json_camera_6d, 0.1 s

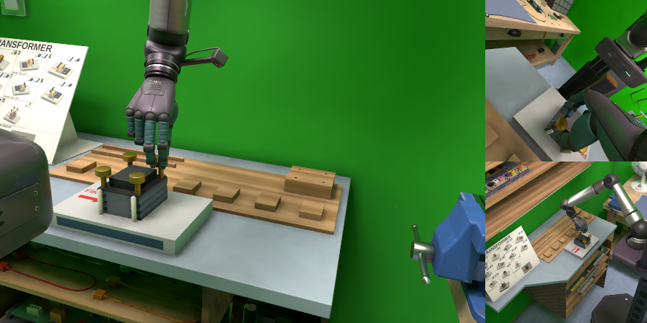R -145 -10 710, -7 94 34, -5 34 -94, 34, tips 15 22 124, 24 71 126, 6 71 126, -10 41 66, -22 39 59. Base. Camera 361, 6 -94 -34
{"arm": {"position": [-0.145, -0.010, 0.710], "rotation": [0.996, 0.085, -0.027, -0.054, 0.339, -0.939], "gripper": 0.034, "thumb": [0.015, 0.022, 0.124], "index": [0.024, 0.071, 0.126], "middle": [0.006, 0.071, 0.126], "ring": [-0.010, 0.041, 0.066], "little": [-0.022, 0.039, 0.059]}, "base": [0.000, 0.000, 0.000]}

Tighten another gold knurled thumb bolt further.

{"arm": {"position": [-0.146, -0.003, 0.713], "rotation": [0.996, 0.082, -0.028, -0.055, 0.341, -0.938], "gripper": 0.034, "thumb": [0.015, 0.022, 0.124], "index": [0.024, 0.072, 0.126], "middle": [0.006, 0.072, 0.126], "ring": [-0.010, 0.040, 0.066], "little": [-0.021, 0.039, 0.059]}, "base": [0.000, 0.000, 0.000]}
